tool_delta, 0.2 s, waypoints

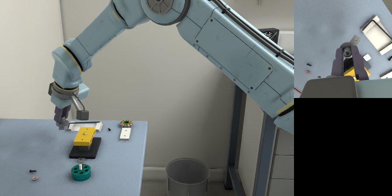R -247 423 852, -32 92 22, 57 0 82, 16. Base. Camera 502, 0 40 92, 100 1 0

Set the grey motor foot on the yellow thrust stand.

R462501474495500512485 B500500500
